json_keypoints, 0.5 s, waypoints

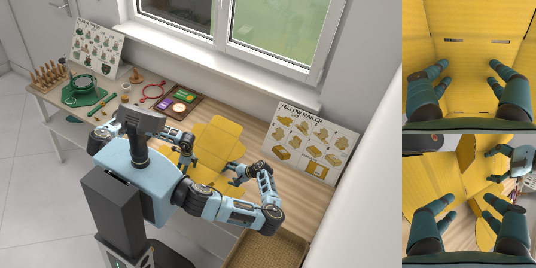R 452 -177 95, 1 71 -70, 20 69 70, 50, tips 19 -33 131, 19 33 131, -19 32 131, -19 -32 131. L 412 47 17, 0 0 -100, 100 0 0, 70, tips 18 43 131, 19 -43 131, -19 -43 131, -19 44 131. Base. Camera -531 -607 1492, 59 36 -72, 55 -84 3
{"right": {"points": [451.4, -262.3, 179.5, 445.5, -200.8, 70.9, 459.3, -153.0, 119.6], "thumb": [18.6, -32.7, 131.2], "index": [18.6, 33.2, 131.2], "middle": [-18.6, 32.4, 131.1], "ring": [-18.6, -32.5, 131.2]}, "left": {"points": [412.2, 46.8, 136.9, 457.4, 47.2, 17.0, 367.3, 47.2, 16.9], "thumb": [18.4, 43.1, 131.4], "index": [18.6, -43.2, 131.2], "middle": [-18.6, -42.7, 131.0], "ring": [-18.6, 44.0, 131.1]}, "base": [0.0, 0.0, 0.000]}

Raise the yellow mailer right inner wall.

{"right": {"points": [369.4, -324.3, 139.2, 369.2, -283.2, 21.2, 369.3, -226.3, 61.7], "thumb": [18.6, -32.8, 131.2], "index": [18.6, 33.3, 131.1], "middle": [-18.6, 32.7, 131.0], "ring": [-18.6, -32.6, 131.1]}, "left": {"points": [412.2, 47.4, 129.6, 455.4, 47.7, 9.6, 368.7, 47.5, 9.7], "thumb": [19.4, 42.1, 131.4], "index": [18.6, -41.8, 131.9], "middle": [-18.6, -41.2, 131.9], "ring": [-18.6, 42.8, 131.1]}, "base": [-0.1, -0.1, 0.000]}
